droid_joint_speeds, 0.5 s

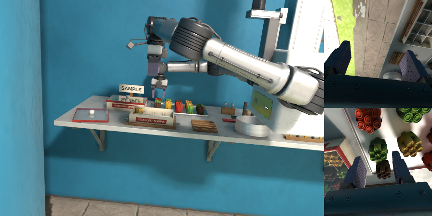R joints 87 73 -93 76 91 -84 94, 508 -592 81, 1 0 -100, -100 1 -1, 51. L joints 109 4 -89 77 108 -96 74, 513 -71 286, 0 0 -100, 0 -100 0, 94. Torso joints 278. Base. Camera 443 997 407, 2 -97 -24, -100 -4 8

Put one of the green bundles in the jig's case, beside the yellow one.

[-0.05, -0.01, -0.01, -0.02, 0.00, 0.04, -0.01, 0.46, 0.00, 0.00, 0.00, 0.00, 0.00, 0.00, 0.00, 0.00, 0.000, 0.000, 0.000, 0.000]
